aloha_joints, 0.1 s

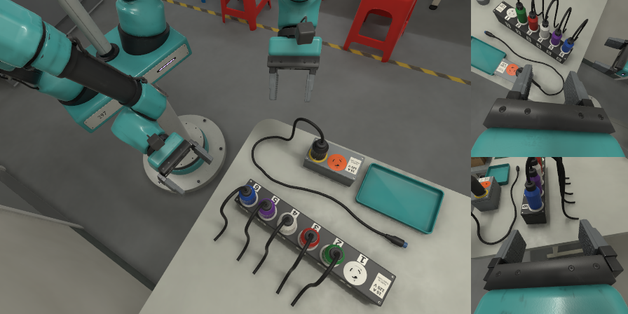R joints -19 48 127 20 -63 150, 614 -80 107, 92 14 -36, 19 -98 11, 94. L joints -2 33 92 45 31 87, 696 162 241, 47 -64 -61, -82 -58 -2, 57. Camera 904 -97 671, -40 19 -90, 68 72 -15
[-0.043, 0.580, 1.614, 0.792, 0.541, 1.513, 0.60, -0.340, 0.839, 2.222, 0.344, -1.100, 2.621, 1.00]

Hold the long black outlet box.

[-0.087, 0.691, 1.448, 0.650, 0.659, 1.600, 0.49, -0.366, 0.909, 2.172, 0.347, -1.153, 2.674, 1.00]
